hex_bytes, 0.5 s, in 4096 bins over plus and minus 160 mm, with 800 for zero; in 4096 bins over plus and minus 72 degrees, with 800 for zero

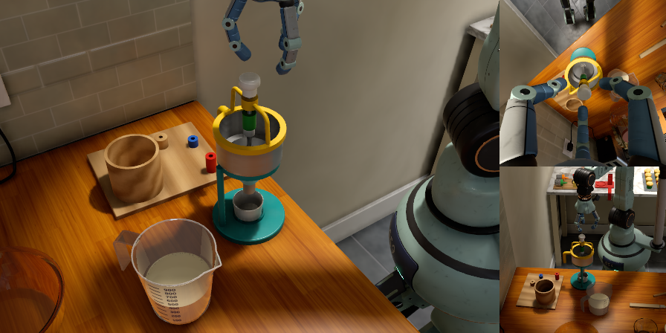R 32 366 645, 0 100 0, -58 0 -81, 56, tips 0 -36 146, 31 19 146, -31 18 147. Base. Camera 713, 0 67 74, 100 0 0

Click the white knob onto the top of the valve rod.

98E6D970C8008008009AD800800800800800800800800800800800800
